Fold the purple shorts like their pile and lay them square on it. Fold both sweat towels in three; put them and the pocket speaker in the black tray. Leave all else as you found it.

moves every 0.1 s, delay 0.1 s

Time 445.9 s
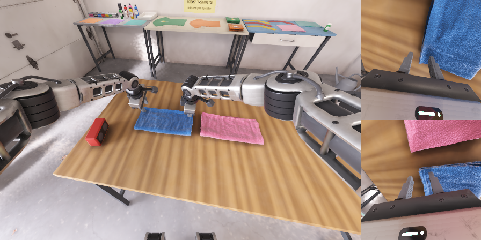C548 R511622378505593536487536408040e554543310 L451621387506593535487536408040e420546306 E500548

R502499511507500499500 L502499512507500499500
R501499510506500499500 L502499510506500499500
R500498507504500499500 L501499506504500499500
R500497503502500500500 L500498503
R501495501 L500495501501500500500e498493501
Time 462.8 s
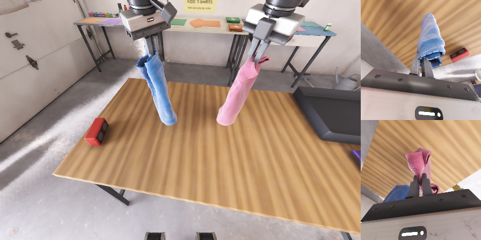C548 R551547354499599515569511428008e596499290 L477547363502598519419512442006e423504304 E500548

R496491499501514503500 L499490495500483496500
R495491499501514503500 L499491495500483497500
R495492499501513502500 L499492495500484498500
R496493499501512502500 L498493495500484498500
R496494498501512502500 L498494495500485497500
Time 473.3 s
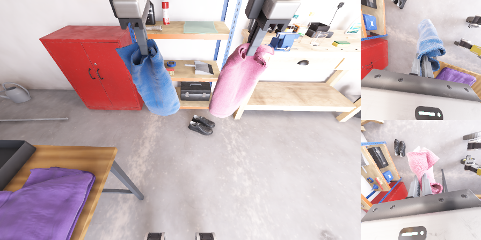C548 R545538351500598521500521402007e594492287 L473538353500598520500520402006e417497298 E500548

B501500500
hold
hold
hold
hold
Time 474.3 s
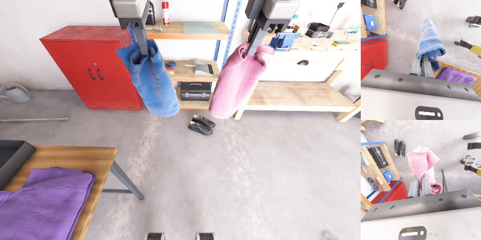C548 R545538351500598521500521402007e594492287 L473538353500598520500520402006e417497299 E500548

hold
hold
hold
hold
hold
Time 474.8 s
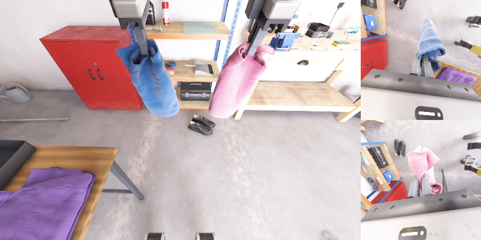C548 R545538351500598521500521402007e594492287 L473538353500598520500520402006e417497299 E500548

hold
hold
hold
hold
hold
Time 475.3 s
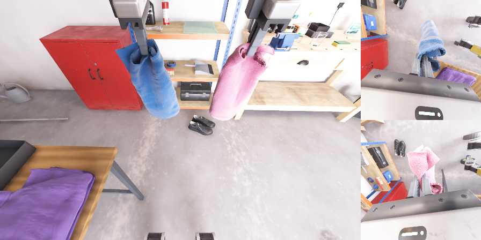C548 R545538351500598521500521402007e594492287 L473538353500598520500520402006e417497299 E500548

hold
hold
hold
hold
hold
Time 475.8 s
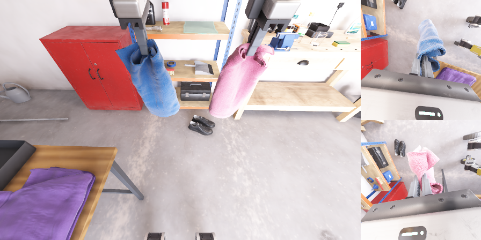C548 R545538351500598521500521402007e594492287 L473538353500598520500520402006e417497299 E500548

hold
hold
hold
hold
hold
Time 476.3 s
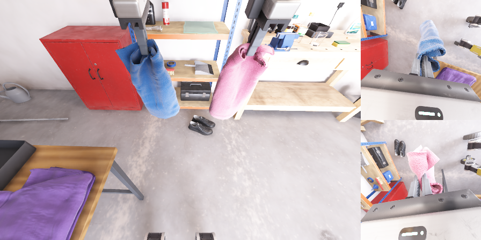C548 R545538351500598521500521402007e594492287 L473538353500598520500520402006e417497299 E500548

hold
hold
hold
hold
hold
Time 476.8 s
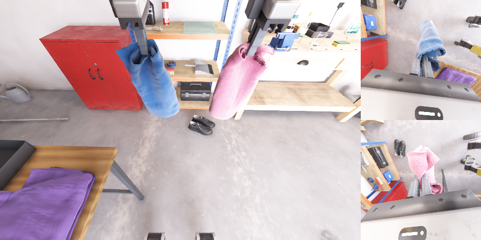C548 R545538351500598521500521402007e594492287 L473538353500598520500520402006e417497299 E500548

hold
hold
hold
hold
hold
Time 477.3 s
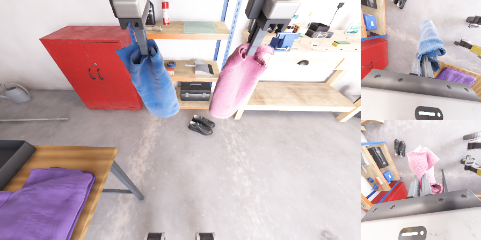C548 R545538351500598521500521402007e594492287 L473538353500598520500520402006e417497299 E500548

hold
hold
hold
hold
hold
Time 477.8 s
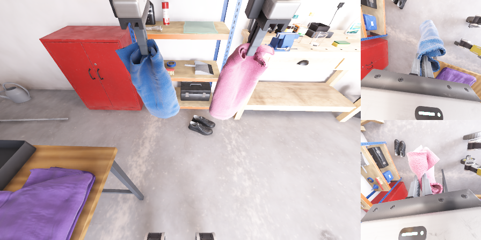C548 R545538351500598521500521402007e594492287 L473538353500598520500520402006e417497299 E500548

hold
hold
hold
B505500500
B517500500
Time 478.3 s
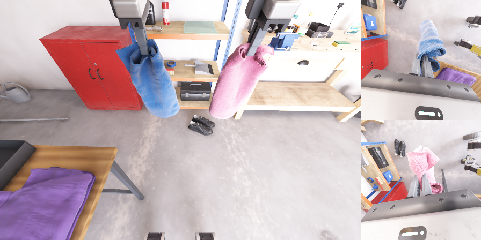C548 R545538351500598521500521402007e594492287 L473538353500598520500520402006e417497299 E500548

B531500500
B537500500
B532500501
B516500501
B503500503
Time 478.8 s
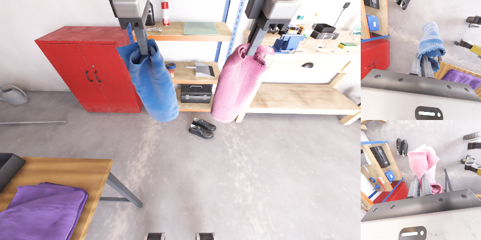C548 R545539351500598521500521402007e594492285 L473538353500598520500520402006e417497297 E500548

B498500508
B500500516
B502500523
L499501501 B503500529
R499500500 B503500536
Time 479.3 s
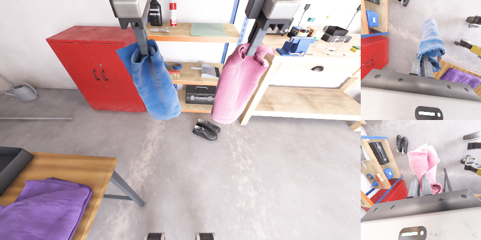C548 R545538351500598521500521402007e595492286 L473538353500598520500520402006e417497299 E500548

L499499499 B504500542
B504500548
R499500500 L499500501 B505500554
R499499499500499500500 B505501560
L499500500500499500500 B506501564
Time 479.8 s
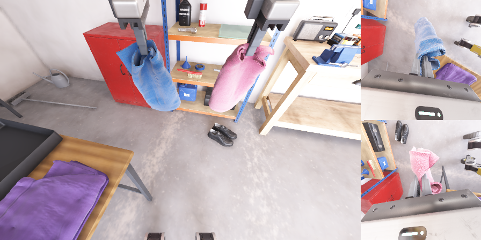C548 R545538352500598521499521402007e595492285 L473538353500598520499520402006e418497300 E500548

B506500568
B506500573
R500500500 B506500577
B507501579
B507501581
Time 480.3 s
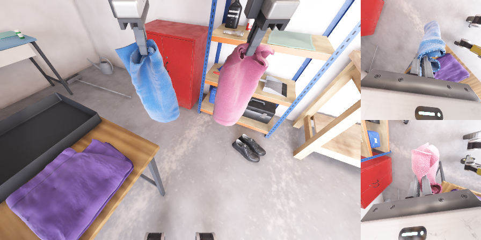C548 R545538352500598521500521402007e595492284 L473538353500598520500520402006e419497301 E500548

R500500500500499500500 B508501584
B507500586
B507500586
B507501586
L499499499 B508501586
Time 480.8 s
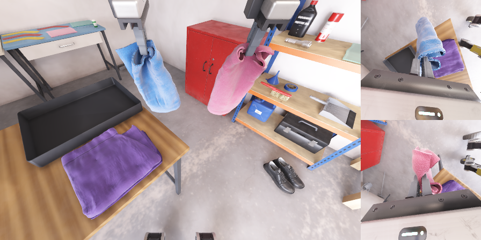C548 R545538352500598521500521402007e595492284 L473538353500598520500520402006e419497301 E500548

B508500586
B507500584
B507501582
B507501580
L500500500 B507500577
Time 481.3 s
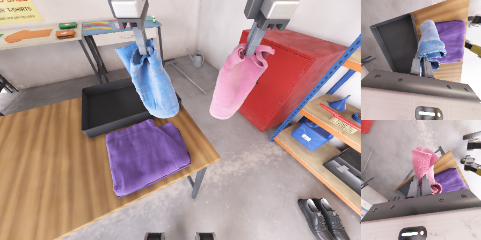C548 R545538352500598521500521402007e595492285 L472538353500598520500520402006e418497301 E500548

B506500573
B506500569
B506501565
L500500500 B505501560
L501500500500499500490 B504500554
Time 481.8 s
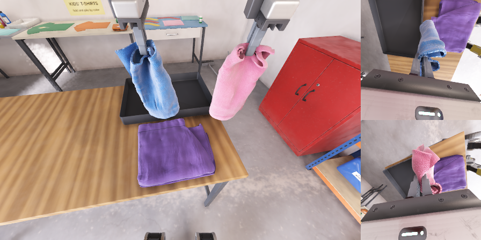C548 R545538352500598521500521402007e595492285 L473538353500598520500520402006e418497300 E500548

B504500549
L501499500500500500500 B504500543
R501500500 L500500501 B504500537
B503500530
B502500524
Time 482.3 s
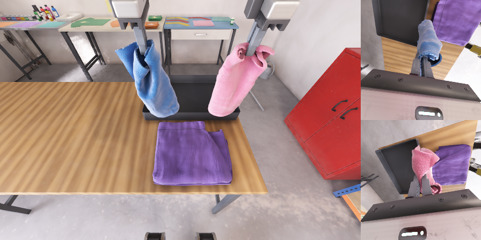C548 R545538351500598521500521402007e595492286 L473538353500598520500520402005e417497299 E500548

B501500517
R501499500 L501500500 B501500510
hold
R501500500
hold
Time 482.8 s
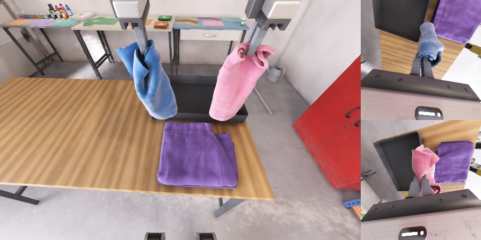C548 R545538352500598521500521402007e594492287 L473538353500598520500520402005e417497299 E500548

hold
hold
hold
hold
hold
